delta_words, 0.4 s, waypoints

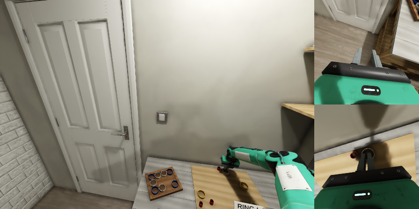R 553 787 655, 8 97 25, 96 -1 -27, 6. L -329 742 176, -1 73 68, 100 1 1, 30. Base. Camera 1605, 0 35 94, 100 0 0

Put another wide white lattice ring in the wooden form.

R right 3 down 28 near 2 open 2 L right 0 B500500500
